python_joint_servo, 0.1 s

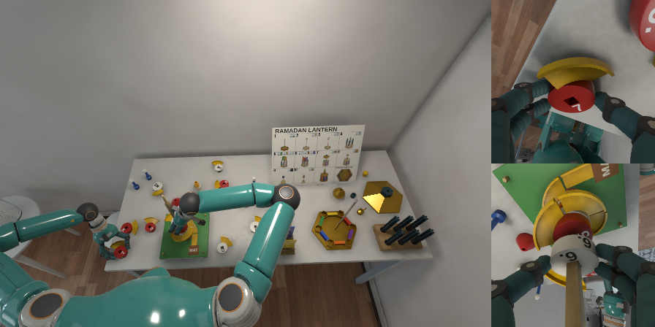R joints 98 57 -71 130 80 -67 -63, 387 -10 168, 14 38 -91, -94 35 0, 45, tips 0 -31 145, 12 31 146, -12 31 147. L joints 83 81 -89 114 -72 66 -17, 333 266 22, -36 -22 -91, 52 -85 -1, 45, tips 0 31 146, 12 -32 147, -12 -32 147. Torso joints 435. Base. Camera -14 -261 1112, 57 -2 -82, -6 -100 -1
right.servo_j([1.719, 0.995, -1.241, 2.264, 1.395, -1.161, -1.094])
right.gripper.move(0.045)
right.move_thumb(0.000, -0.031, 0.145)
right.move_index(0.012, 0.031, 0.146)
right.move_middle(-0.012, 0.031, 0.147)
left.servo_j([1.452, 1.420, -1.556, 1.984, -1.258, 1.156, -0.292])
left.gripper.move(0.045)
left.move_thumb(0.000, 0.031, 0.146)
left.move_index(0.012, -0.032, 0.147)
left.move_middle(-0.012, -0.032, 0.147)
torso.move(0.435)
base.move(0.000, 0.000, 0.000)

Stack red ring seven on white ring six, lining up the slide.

right.servo_j([1.691, 0.984, -1.289, 2.263, 1.328, -1.127, -1.083])
right.gripper.move(0.030)
right.move_thumb(0.000, -0.010, 0.138)
right.move_index(0.012, 0.014, 0.142)
right.move_middle(-0.012, 0.014, 0.143)
left.servo_j([1.449, 1.421, -1.555, 1.984, -1.256, 1.150, -0.298])
left.gripper.move(0.028)
left.move_thumb(0.000, 0.009, 0.139)
left.move_index(0.012, -0.013, 0.143)
left.move_middle(-0.012, -0.015, 0.143)
